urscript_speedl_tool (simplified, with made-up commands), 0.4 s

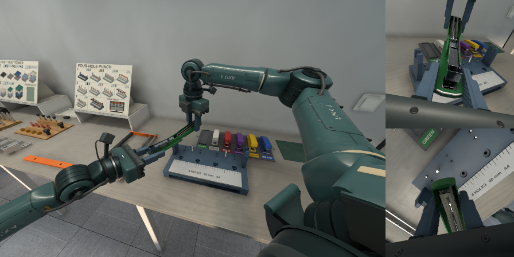R 3 279 437, 1 100 1, 70 0 -71, 30. L -117 300 318, 70 19 69, 71 -1 -71, 34. Base. Camera 1344, 0 55 83, 100 0 0

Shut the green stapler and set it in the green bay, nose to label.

right: speedl(in_tool([-0.011, 0.000, -0.050, -0.01, 0.01, 0.03]), a=5)
right: rq_move(194)
left: speedl(in_tool([0.000, 0.000, 0.000, 0.00, 0.00, 0.00]), a=5)
left: rq_move(209)
set_base([0.000, 0.000, 0.000])
